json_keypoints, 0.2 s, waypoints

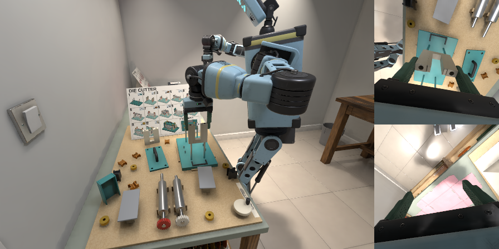R 382 -202 1144, 0 0 -100, 0 100 0, 110. L 244 460 1034, 0 0 -100, 87 50 0, 82. Base. Camera 39 1080 1359, 34 -83 -43, -93 -36 -3
{"right": {"points": [382.2, -201.5, 1264.0, 382.2, -266.5, 1144.0, 382.2, -136.5, 1144.0]}, "left": {"points": [243.2, 459.8, 1154.3, 287.8, 485.2, 1034.6, 199.7, 434.5, 1034.1]}, "base": [0.0, 0.0, 0.000]}

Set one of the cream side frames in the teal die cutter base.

{"right": {"points": [382.1, -201.6, 1264.1, 382.1, -266.6, 1144.1, 382.1, -136.6, 1144.1]}, "left": {"points": [243.1, 459.7, 1148.6, 282.4, 482.0, 1028.8, 205.0, 437.5, 1028.4]}, "base": [-0.1, 0.0, 0.000]}
